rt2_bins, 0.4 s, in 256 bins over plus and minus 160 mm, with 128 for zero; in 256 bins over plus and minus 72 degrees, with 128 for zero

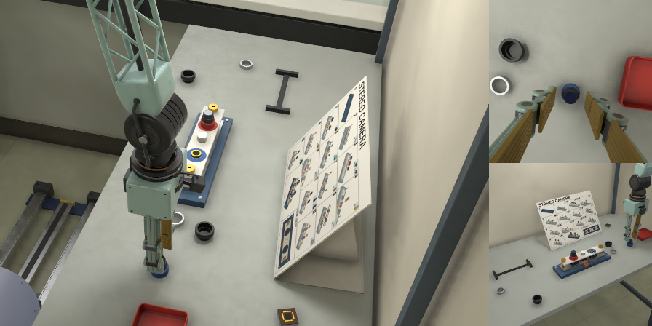R 641 -53 866, 0 1 -100, 0 -100 -1, 54. Base. Camera 889 -829 1851, -9 74 -67, 98 19 8

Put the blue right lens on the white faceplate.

0 127 128 100 128 128 128 177 128 128 128
